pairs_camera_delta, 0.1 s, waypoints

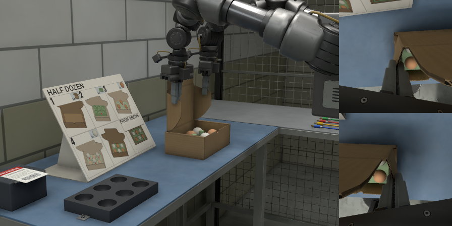R 135 -82 1696, -7 97 22, 25 -20 95, 2. L 21 -44 1502, -5 97 25, 72 -14 68, 2. Base. Camera 1308, 0 -98 -20

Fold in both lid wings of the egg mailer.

R: position x=-5 y=+2 z=-12 rotation rx=+0.0 ry=+16.5 rz=+3.6 grip=-2 | L: position x=+9 y=-1 z=+10 rotation rx=+0.2 ry=-16.8 rz=-3.3 grip=-2 | base forward=+0 left=+0 turn_left=-0.1
